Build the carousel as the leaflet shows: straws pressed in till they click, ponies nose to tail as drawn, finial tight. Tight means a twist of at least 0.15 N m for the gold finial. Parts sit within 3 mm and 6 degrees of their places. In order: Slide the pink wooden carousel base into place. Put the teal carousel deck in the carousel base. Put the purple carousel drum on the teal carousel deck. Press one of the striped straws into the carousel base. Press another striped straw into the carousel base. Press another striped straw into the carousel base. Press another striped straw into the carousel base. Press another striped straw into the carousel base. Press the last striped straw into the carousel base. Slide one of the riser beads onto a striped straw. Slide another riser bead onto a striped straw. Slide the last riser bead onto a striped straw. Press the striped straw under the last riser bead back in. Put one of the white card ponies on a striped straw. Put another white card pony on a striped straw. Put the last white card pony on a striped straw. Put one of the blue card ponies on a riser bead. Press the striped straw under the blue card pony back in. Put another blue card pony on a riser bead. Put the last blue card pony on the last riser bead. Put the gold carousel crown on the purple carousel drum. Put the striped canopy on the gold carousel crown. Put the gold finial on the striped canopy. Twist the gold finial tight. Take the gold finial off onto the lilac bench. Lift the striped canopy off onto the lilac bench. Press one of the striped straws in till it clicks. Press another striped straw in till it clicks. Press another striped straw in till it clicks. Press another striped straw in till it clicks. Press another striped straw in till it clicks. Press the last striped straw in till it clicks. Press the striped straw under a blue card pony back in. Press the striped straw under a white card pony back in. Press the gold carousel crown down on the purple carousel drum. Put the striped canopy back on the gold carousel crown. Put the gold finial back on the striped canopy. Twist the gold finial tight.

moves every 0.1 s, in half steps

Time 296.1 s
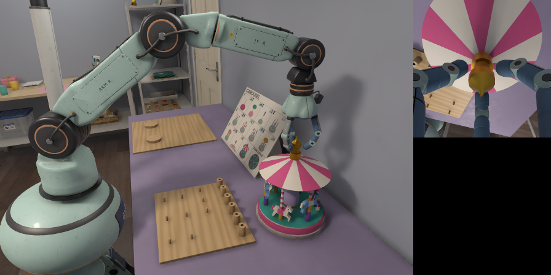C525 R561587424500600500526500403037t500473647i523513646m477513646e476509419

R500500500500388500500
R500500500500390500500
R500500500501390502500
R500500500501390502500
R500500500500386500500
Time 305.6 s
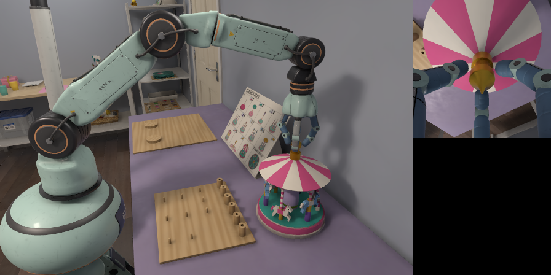C525 R561586424500600500570500429036t500474647i522513646m477513647e476508419

R500500500500390500500
R500500500500388500500
R500500500500390500500
R500500500500388500500
R500500500500390500500
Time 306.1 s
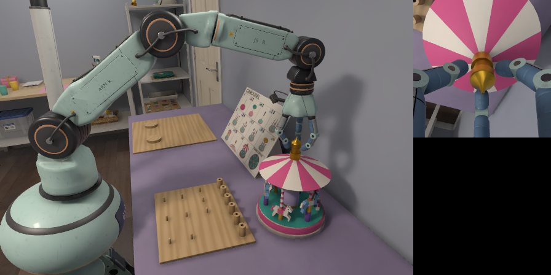C525 R561586424500600500597499524036t500474647i522513646m477513647e476508419

R500500500500388500500
R500500500500388500500
R500500500498388501500
R500500500498390501500
R500500500500390500500
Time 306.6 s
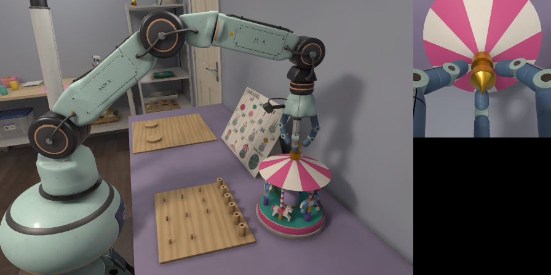C525 R561586424500600500529500596036t500474647i522513646m477513647e476509419

R500500500500388500500
R500500500500388500500
R500500500500388500500
R500500500500390500500
R500500500500390500500
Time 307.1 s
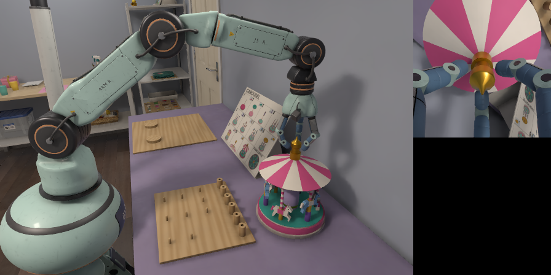C525 R561586423500600500432500574036t500474647i522513646m477513647e476508419

R500500500500388500500
R500500500500394500500
R500500500500434500500
R500500500500476500500
hold
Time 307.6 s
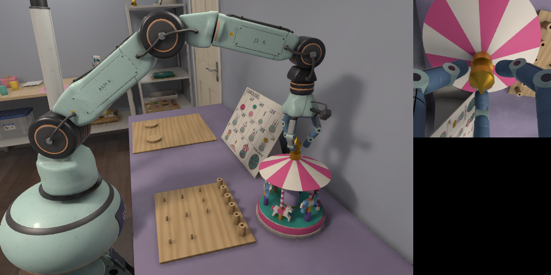C525 R561586423500600500401500511036t500474647i522513646m477513647e476509419

hold
Rt500506500i496498501m505498500
hold
Rt500506500i496498500m505498500
Rt500506500i495497500m505497500
Rt500501499i495497499m501499499
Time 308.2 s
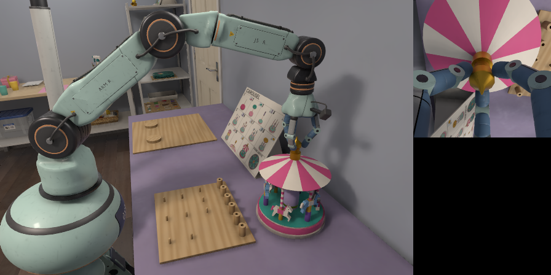C525 R561586424500600500401500512027t500479648i518511647m481511648e476509419

Rt500503499i499499499m502499499
Rt500509496i491495495m510494495
Rt500516493i484491491m518490491
Rt500515494
Ri485491492m516490492
Rt500513494
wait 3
R498500501500502500500
R498500501500508500500
R500502500500534500500
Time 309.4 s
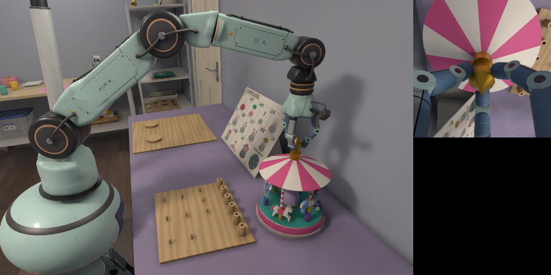C525 R561586424500600500402500518024t500480647i517510646m483511647e476508419

R500502500500574500500t500515493i483490491m517489490
R500502500500600500500t500513494i485492492m515489492
R500504500500610500500t500515493i483490491m517488490
R500504500500612500500t500517492i481489489m519487489
R500504500500612500500t500518491i479488488m521486487
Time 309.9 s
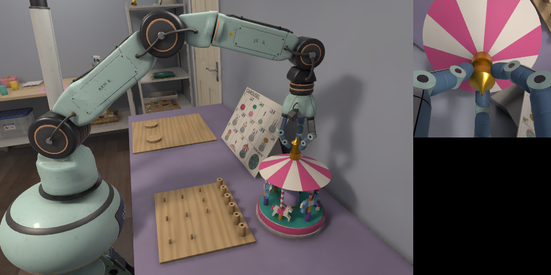C525 R561587424501600500456500590024t500481647i517510646m483511646e476508419

R500504500501606502500
R500504500501600502500
R500504500500592500500
R500504500500584500500
R500504500500576500500
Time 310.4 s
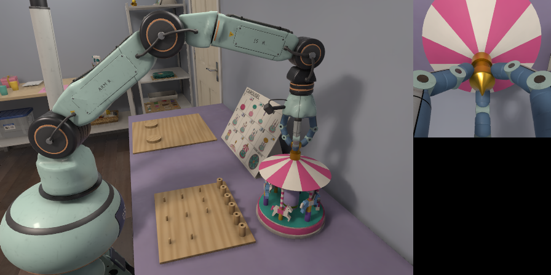C525 R561587424500600500540500592023t500481646i517510646m483511646e476508419

R500504500500572500500
R500504500500570500500
R502504499500570500500
R502504499501568502500
R502504499501568502500
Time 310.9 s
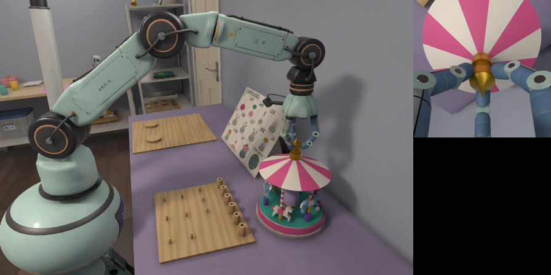C525 R561587424500600500584500554023t500481646i517510646m483511646e476509419

R500504500500568500500m520485487
R500504500500568500500
R499504498500566500500
R501504497500566500500
R501504497500566500500
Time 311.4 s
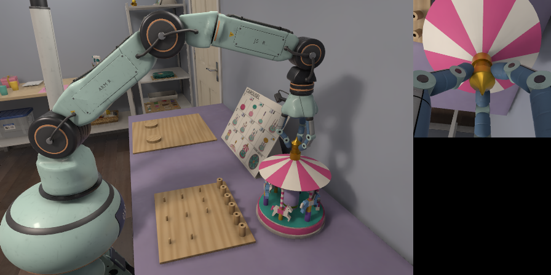C525 R561587424500600500599500487023t500481646i517510646m483511646e476509419

R499504498500566500500
R499504498498566501500
R499504498498566501500
R499504498500564500500
R499504498500564500500
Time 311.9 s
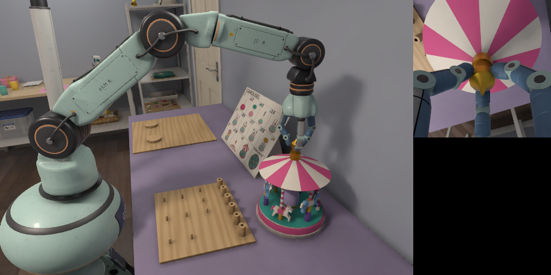C525 R561587424500600500578500437023t500481646i517510646m483511646e476509419

R499504498500566500500m519484488
R499504498500564500500
R499504498500560500500
R499504498500556500500
R499504498500550500500
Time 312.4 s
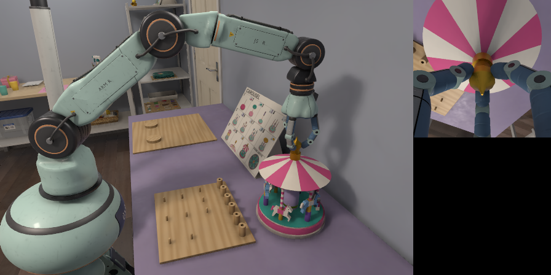C525 R561587424501600500527500404023t500481647i517510646m483510646e476508419

R499502498501544502500
R499502498501538502500
R499504498498534501500
R497504499498530501500
R497502499500528500500
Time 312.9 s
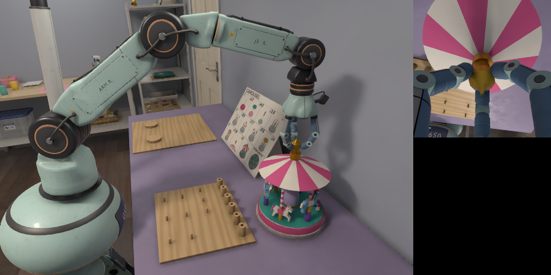C525 R561587424500600500494500400023t500480647i517509646m483510646e476509419

R499502498500528500500
R499504498500530500500
R500504500500530500500
R500502500500528500500
R499502498500528500500
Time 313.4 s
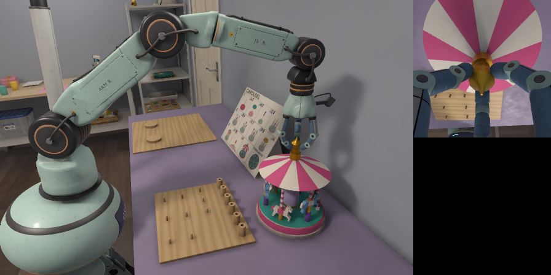C525 R561587424500600500467500406023t500480647i517509646m483510646e476509419

R499502498500530500500
R500502500498530501500
R500502500498530501500
R500502500500524500500i478490488
R499502498500516500500
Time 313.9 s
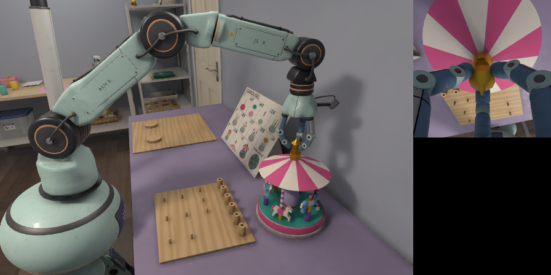C525 R561587424500600500445500417023t500480647i517509646m483511646e476509419

R500500500500498500500
Rm518483488
hold
hold
hold
R500500500500508500500
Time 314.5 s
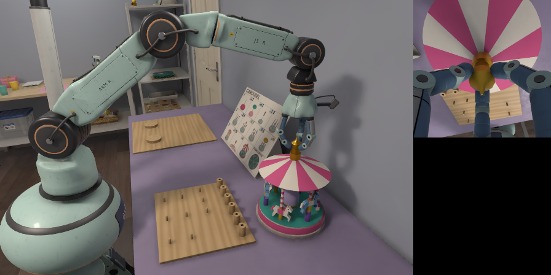C525 R561587424500600500446500416023t500480647i517509646m483510646e476509419

R500500500500516500500
R500500500500520500500
R500500500500518500500
R500500500500512500500i477492487m517482488
hold
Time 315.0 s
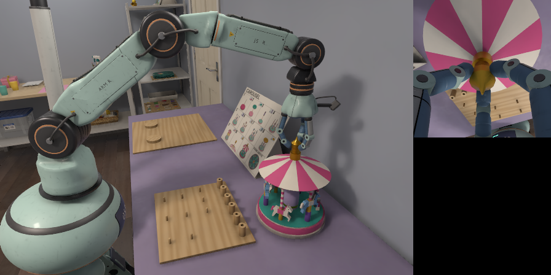C525 R561587424500600500436500423023t500480647i518508646m484511646e476508419

hold
Rt500514494i482493491m512485492
Rt500505498i493498498m504495498
Rt500499500i501500500m499501500
Rt500497500i502502500m497502500
Rt500495500i504503500m496502500
Rt500494500i504504500m494502500
Rt500496500i503504500m496501500
Ri501503500m497500500
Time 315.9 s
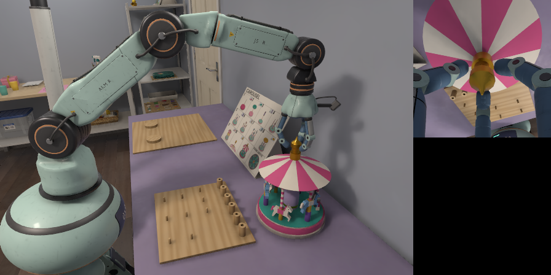C525 R561587424500600500435500424037t500473647i523512647m478514647e476508419

R500500500500502500500m499499500
R500500500500516500500
R500500500500534500500
R500500500500552500500
R500500500500562500500
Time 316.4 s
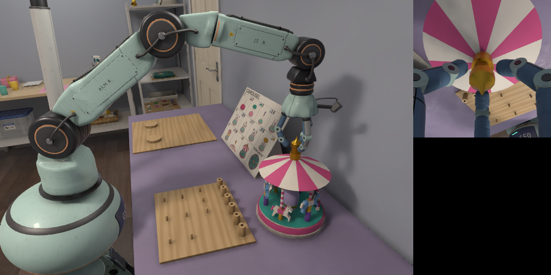C525 R561587424500600500419500441037t500473647i523513647m477513647e476508419

R500500500500568500500
R500500500500564500500
R500500500500540500500
hold
hold
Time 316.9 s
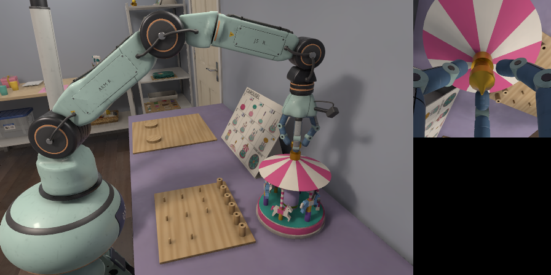C525 R561587424500600500402500480037t500473647i523513647m477513647e476509419

hold
Rt500506500i496498500m504497500
hold
Rt500506500i496498500m504498500
Rt500506500i496498500m505498500
Rt500501499i496498500m504498500
Rt500500499i498499500m501500500
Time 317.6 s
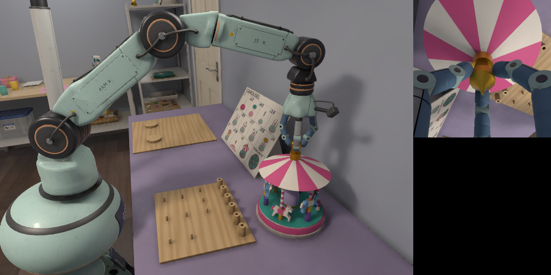C525 R561587424500600500402500480027t500479647i519511647m482511647e476509419

Rt500507497i494496497m506496497
Rt500512495i488493493m512493493
Rt500516494i484491491m517490491
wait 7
R500498500
hold
R498496501
hold
hold
hold
R500494500500494500500
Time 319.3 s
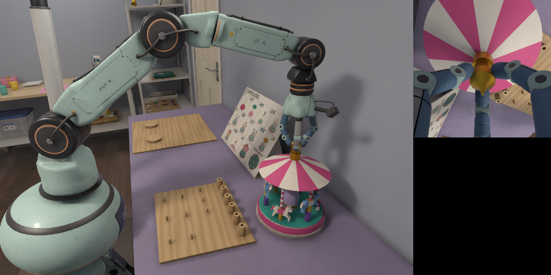C525 R561587424500600500402500480024t500481647i517510646m483510646e476508419

R500494500500484500500
R498496501500466500500
R498496501500448500500
R498494501500436500500i487488492m518492491
R498494501500432500500
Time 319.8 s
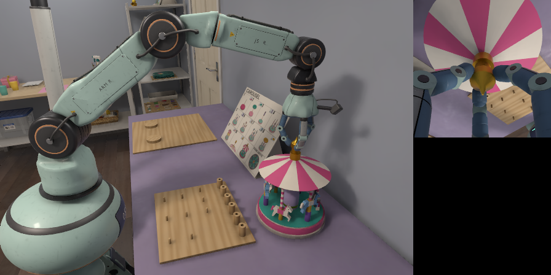C525 R562587424500600500416500446024t500481647i515514646m480507646e476509419

R498496501500442500500t500513494i489484492m520496491
R498496501500460500500
R499496498500472500500
R499496498500476500500
R499496498500478500500
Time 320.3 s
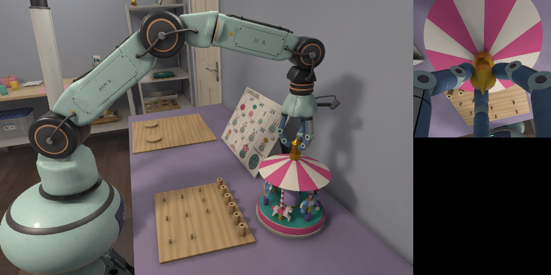C525 R561587424500600500442500419024t500481647i517511646m483509646e476508419

R499496498500478500500
R502496499498468501500
R502496499498450501500
R501496497500436500500
R501496497500432500500
